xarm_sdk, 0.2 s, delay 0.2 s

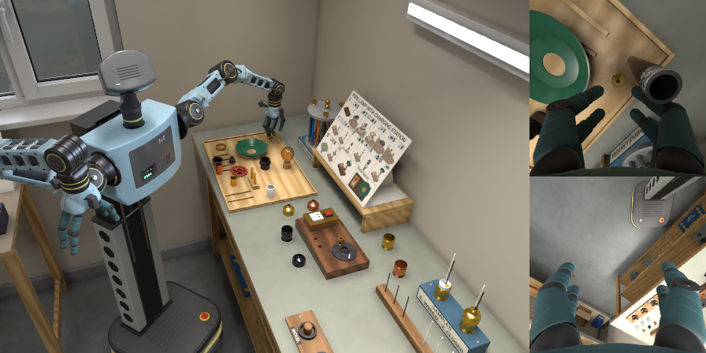R 270 -388 425, 0 0 -100, 0 100 0, 112, tips 19 -66 131, 19 66 131, -19 66 131, -19 -66 131. L 142 761 85, 0 0 -100, 11 99 0, 36, tips 19 26 131, 19 -26 131, -19 -26 131, -19 26 131. Base. Camera 1037 -860 1175, -41 69 -59, 86 51 0
right.set_servo_cartesian([270.4, -387.8, 425.1, 180.0, -0.1, -179.9])
right.set_gripper_position(850)
right.move_thumb(18.6, -65.9, 131.2)
right.move_index(18.6, 65.7, 131.2)
right.move_middle(-18.6, 65.7, 131.2)
right.move_ring(-18.6, -65.7, 131.2)
left.set_servo_cartesian([141.6, 760.8, 84.7, -179.8, -0.2, 173.7])
left.set_gripper_position(272)
left.move_thumb(18.5, 25.7, 131.4)
left.move_index(18.6, -26.2, 131.1)
left.move_middle(-18.6, -26.4, 130.9)
left.move_ring(-18.6, 25.9, 131.0)
base.move(0.0, 0.0, 0.0)

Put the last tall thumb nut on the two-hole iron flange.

right.set_servo_cartesian([270.2, -388.1, 425.0, 179.9, -0.1, -179.9])
left.set_servo_cartesian([141.5, 760.3, 73.8, -180.0, -0.3, 173.6])
left.set_gripper_position(271)
left.move_index(18.6, -26.9, 131.0)
left.move_middle(-18.6, -26.6, 130.7)
left.move_ring(-18.6, 25.8, 131.1)
